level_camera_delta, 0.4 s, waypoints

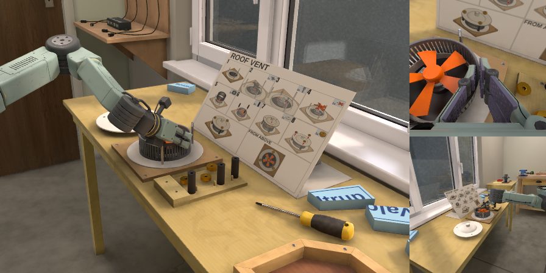R -56 496 1104, 53 56 64, 80 -7 -59, 6. Base. Camera 568, 0 40 92, 100 -1 0

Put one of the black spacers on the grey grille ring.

R500502500499500500513 B500500500
